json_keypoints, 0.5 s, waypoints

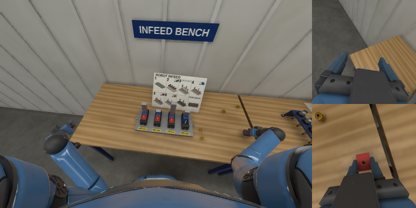R 425 -691 50, 40 -12 -91, -29 -96 0, 38. L 393 506 265, 58 55 -60, 71 -70 5, 94. Base. Camera 105 -4 851, 61 -2 -80, -3 -100 0
{"right": {"points": [376.5, -676.6, 158.6, 433.0, -663.2, 49.7, 416.4, -718.7, 49.7]}, "left": {"points": [322.8, 440.6, 336.9, 433.4, 466.4, 268.0, 352.5, 546.4, 262.3]}, "base": [0.0, 0.0, 0.000]}

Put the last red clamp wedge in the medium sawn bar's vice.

{"right": {"points": [411.4, -519.4, 206.9, 459.4, -519.4, 96.4, 455.2, -539.0, 96.4]}, "left": {"points": [322.3, 441.6, 336.6, 433.0, 467.3, 267.8, 352.0, 547.4, 261.9]}, "base": [0.0, 0.1, 0.000]}
